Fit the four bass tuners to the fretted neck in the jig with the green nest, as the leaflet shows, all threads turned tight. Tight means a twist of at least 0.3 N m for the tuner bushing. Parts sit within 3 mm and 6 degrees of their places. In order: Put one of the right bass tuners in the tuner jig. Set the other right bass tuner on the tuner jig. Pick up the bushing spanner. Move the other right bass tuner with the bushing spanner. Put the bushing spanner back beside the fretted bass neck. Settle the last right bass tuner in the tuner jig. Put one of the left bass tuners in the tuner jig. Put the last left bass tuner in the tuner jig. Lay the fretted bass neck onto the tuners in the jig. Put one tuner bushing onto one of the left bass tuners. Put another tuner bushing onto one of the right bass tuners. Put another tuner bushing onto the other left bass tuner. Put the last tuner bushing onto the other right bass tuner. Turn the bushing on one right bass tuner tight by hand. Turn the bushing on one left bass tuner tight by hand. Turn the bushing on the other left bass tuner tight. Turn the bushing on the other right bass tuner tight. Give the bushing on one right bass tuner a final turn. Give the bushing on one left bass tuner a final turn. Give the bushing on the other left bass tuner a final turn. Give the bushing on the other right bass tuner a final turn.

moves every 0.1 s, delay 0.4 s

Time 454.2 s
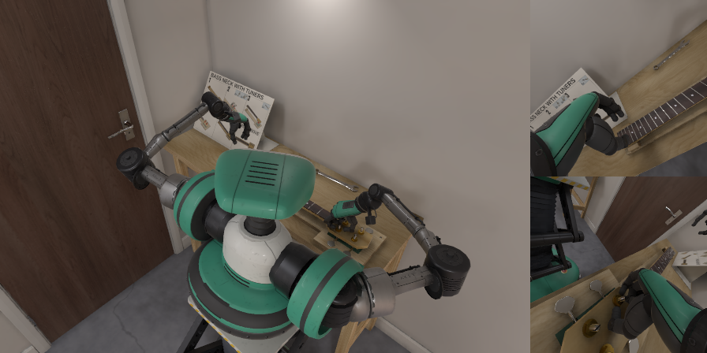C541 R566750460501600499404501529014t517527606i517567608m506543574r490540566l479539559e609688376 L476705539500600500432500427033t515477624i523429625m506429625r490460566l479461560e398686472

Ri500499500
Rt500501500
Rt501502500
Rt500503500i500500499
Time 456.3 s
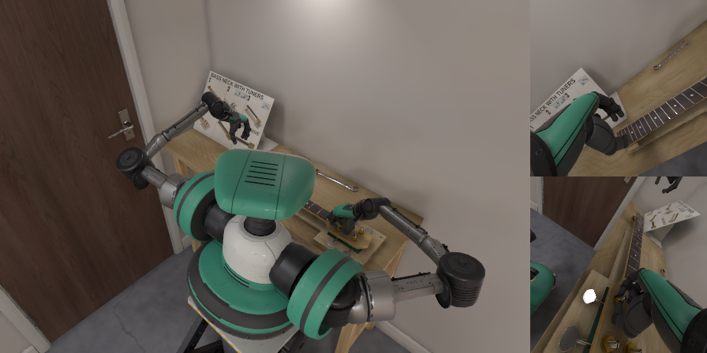C541 R566750459501600500445500584002t516536606i518563608m507544565r490541558l478541553e612681365 L476705539500600500432500427033t515477624i523429625m506429625r490460566l479461560e398686472

R500500500500517500500
R500500500499518500500
R501500500499518500500t508527477i506472477m500501500r499501499
R501500500500518500500e499500504
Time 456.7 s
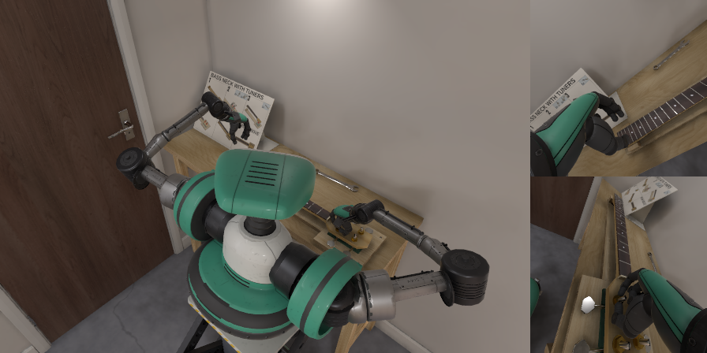C541 R566750459500600500464500593003t515536607i518563608m507544563r490541557l478541552e611677364 L476705539500600500432500427033t515477624i523429625m506429625r490460566l479461560e398686472

R501500500500518500500
R501500500500518500500
R502500500500518500500
R502500500500515500500
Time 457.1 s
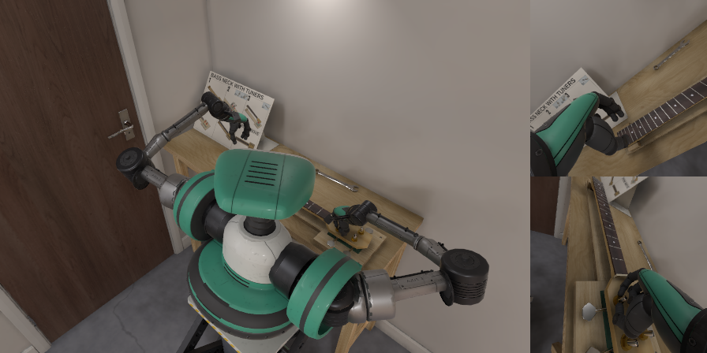C541 R566750459501600500489500599004t513536606i519563608m507545563r490543556l478542551e611677364 L476705539500600500432500427033t515477624i523429625m506429625r490460566l479461560e398686472

R502500500500510500500
Rt512528477
hold
hold
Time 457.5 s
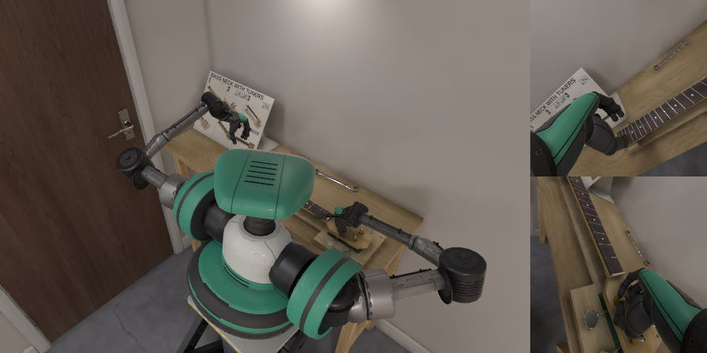C541 R566750459501600500510500600004t511535606i519563608m507545563r490543556l478542551e611679366 L476705539500600500432500427033t515477624i523429625m506429625r490460566l479461560e398686472

Rt509519488i502481488
Rt502504498i500496498
Rt500499500i500501500
Rt499498500i499502500
Rt499498500i499503500
Rt499497500i499503500
Rt501493500i499505499m500499503r500499502l500499502
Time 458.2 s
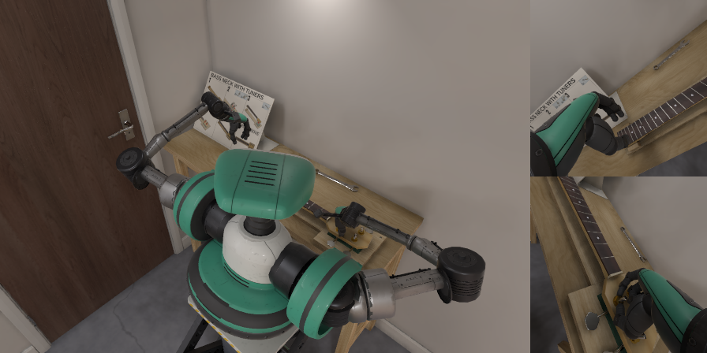C541 R566750459501600501512499599005t512534606i520563609m507545563r490543556l478542551e611679367 L476705539500600500432500427033t515477624i523429625m506429625r490460566l479461560e398686472

Rt504494500i499502499m500498507r500499504l500499503
Rt505495500m500498507r501497505l501498506
Rt504498500i499500500m500499507r500499506l501499503
Ri499500500m500500505r500500504l501498504
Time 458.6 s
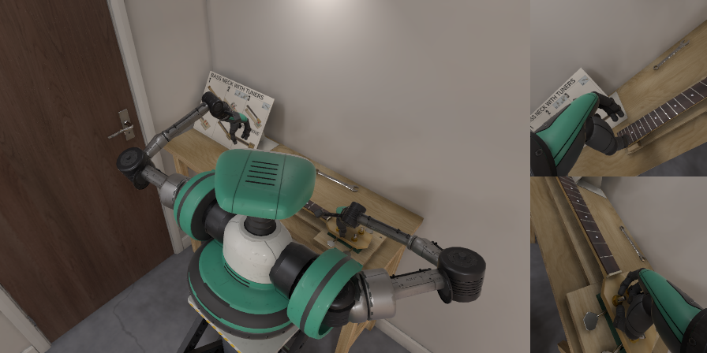C541 R567750459501600500513500599010t511531606i519567608m507545563r490542556l478542551e611679367 L476705539500600500432500427033t515477624i523429625m506429625r490460566l479461560e398686472

Rt501500500r500500504l501499503
Rt501500500r500500502
Rm500501502r500500502l500500502
hold
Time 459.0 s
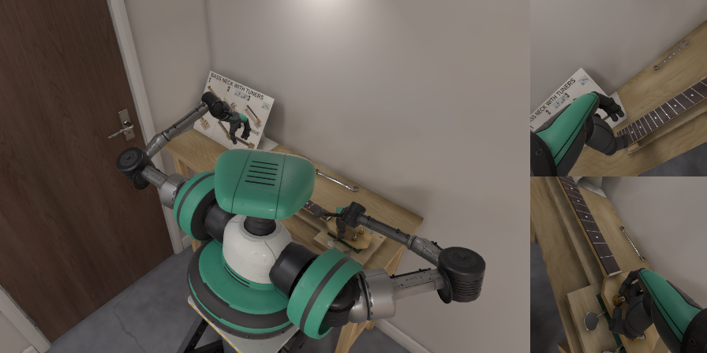C541 R566750459501600500513500599014t516527606i518568608m507543572r490540563l478540556e611679367 L476705539500600500432500427033t515477624i523429625m506429625r490460566l479461560e398686472

Rm499501502r500500501
hold
R500500500500499500500
R500500500499489500500m500500501
R500500501499476500500
R500500501500467500500e499490496
R499500502501465500500
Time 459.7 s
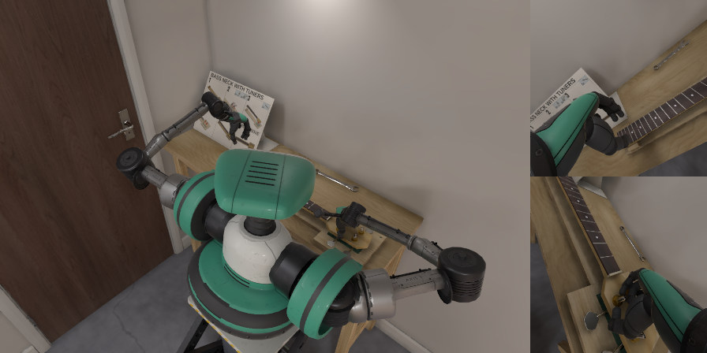C541 R566750459501600500511500599014t517527606i517568608m506544575r490540566l478539560e611679367 L476705539500600500432500427033t515477624i523429625m506429625r490460566l479461560e398686472

R499500503500475500500m500500499
hold
Rr500501501
Rr500500501
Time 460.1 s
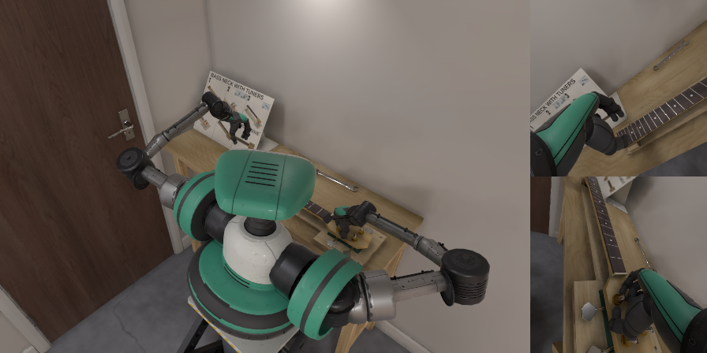C541 R567749459501600500474500597014t517527606i517568608m506544575r490539565l479539560e611676364 L476704538500600500432500427033t515477624i523429625m506429625r490460566l479461560e398686472

hold
hold
Rt500501500i500498500
Rt501505500i501495500
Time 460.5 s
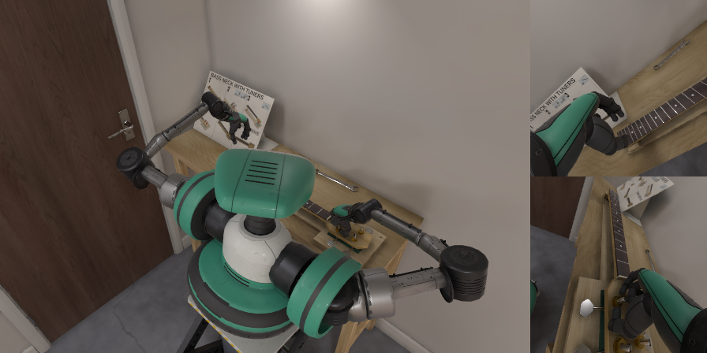C541 R566750460501600500464501593014t517527606i517568608m506544574r490541566l478539560e611676365 L476705539500600500432500427033t515477624i523429625m506429625r490460566l479461560e398686472

hold
Ri501495500
Ri500495500
Rt500501500i500495500r500500499
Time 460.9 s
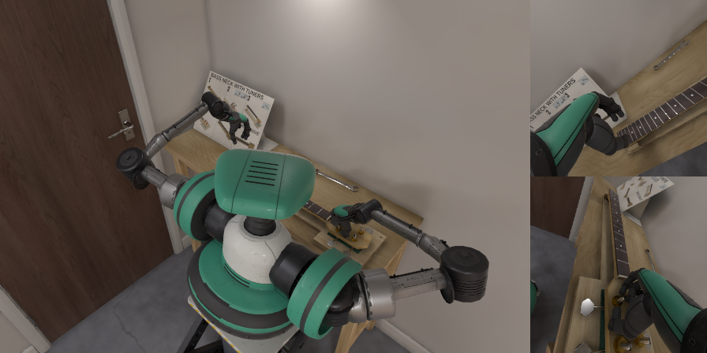C541 R566750460501600500464501593012t517528606i517566608m506543574r490540567l478539560e611676365 L476705539500600500432500427033t515477624i523429625m506429625r490460566l479461560e398686472

Rt500501500i500499500
Rt500503500
Rt500503500
Rt500502499i500496498
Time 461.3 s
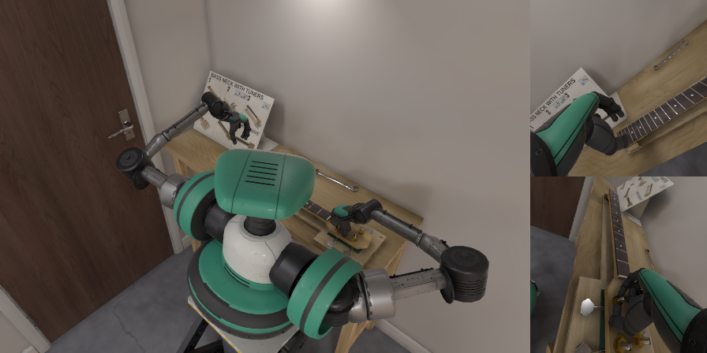C541 R566749460501600500464501593005t518532606i518561608m506543574r490540566l478539560e611676365 L476705539500600500432500427033t515477624i523429625m506429625r490460566l479461560e398686472

Rt500502498i501495498m500500499r500500499l500500499
Ri501494498m500500498r500500498
Rt500503498l501500498
R500500500500504500500i501494497m500500498r500500498
R500500499501510500500t501505498i501493497
R500500499501514500500t501506498l500500499
R501501499500515501500t501507497i501492496m500500499r500501498
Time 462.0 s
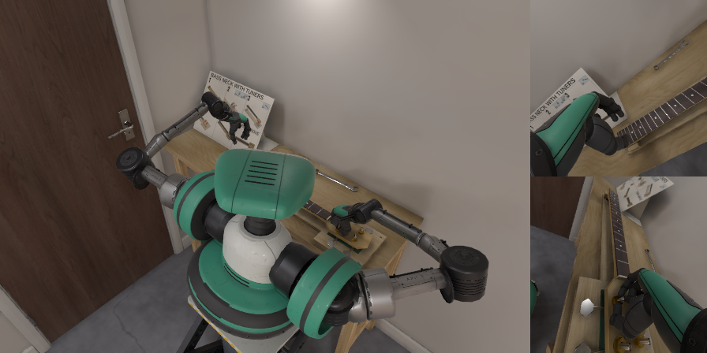C541 R566750460501600500464501593004t518533606i518561608m506543572r490540564l478539558e611676365 L476705539500600500432500427033t515477624i523429625m506429625r490460566l479461560e398686472

R501501499499515501500
R501502499499516500500t502508496i501491495m500500499l500501499
R501502499500516500500
R501502499500516500500t504510495i502489494m500500499e500501504
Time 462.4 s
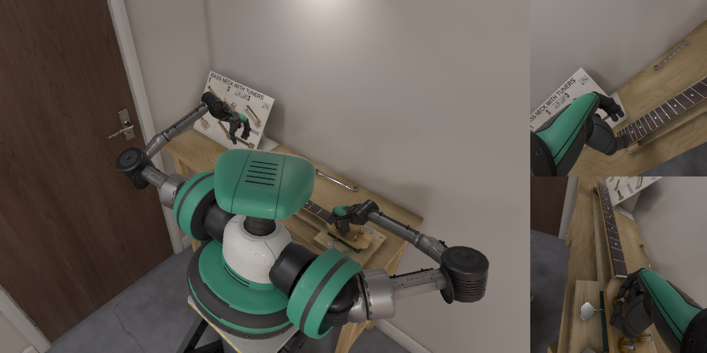C541 R566749460500600500482500598004t516533606i518561609m506543571r490541563l479539557e611676365 L476705539500600500432500427033t515477624i523429625m506429625r490460566l479461560e398686472

R501502499500516500500
R502502499499515500500t505511495i503487493r500500499
R502502499499511500500
Rt505512494i502486492m500500499l500500499
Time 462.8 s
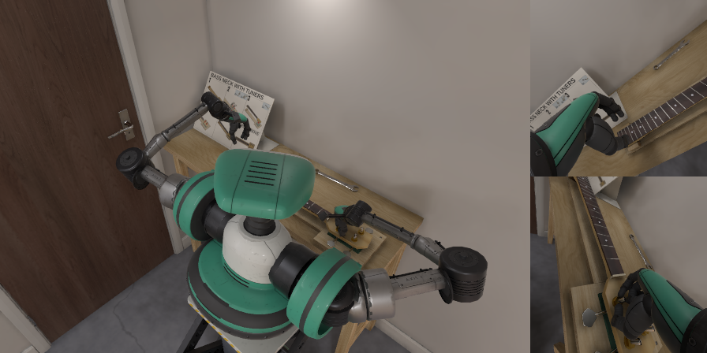C541 R566749460501600501501499600005t515533606i518562609m506543570r490541562l478540556e611677366 L476705539500600500432500427033t515477624i523429625m506429625r490460566l479461560e398686472

hold
Rt505514493i501485492
hold
Rt503509496i500490495
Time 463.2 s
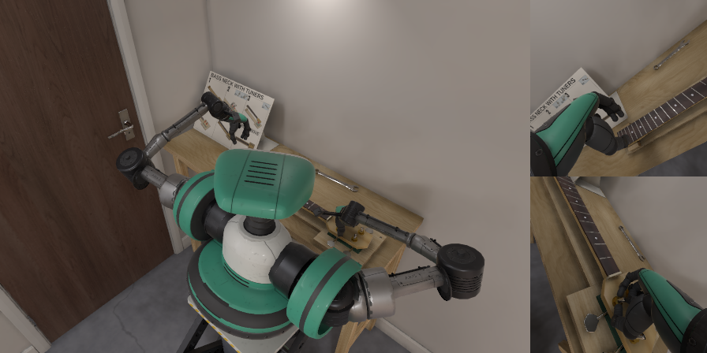C541 R566749460501600500515500599005t515532606i520561608m506544569r490541561l478540556e611677368 L476705539500600500432500427033t515477624i523429625m506429625r490460566l479461560e398686472

Rt499501500i497498499
Rt499499500i497502500
Rt499498500i499502500
Rt500497500i500503500
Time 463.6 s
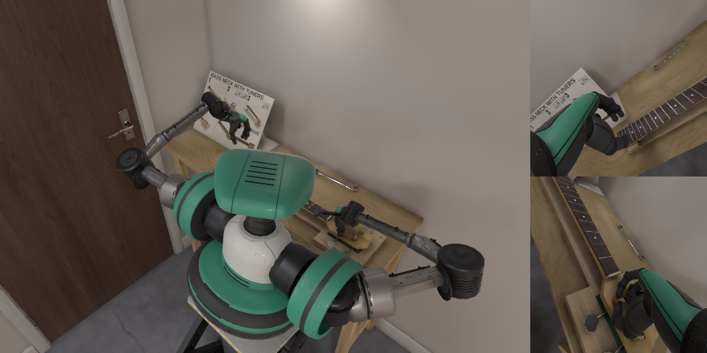C541 R566749460501600500515500599004t517533606i523561608m506543569r490541561l478540555e611677368 L476705539500600500432500427033t515477624i523429625m506429625r490460566l479461560e398686472

Rt500496500i500503500
Rt500492501i499508499m500500502r500500502l500500501
Rt501494500i498507499m500500504l500500502
Ri498505499m500500504r500499503
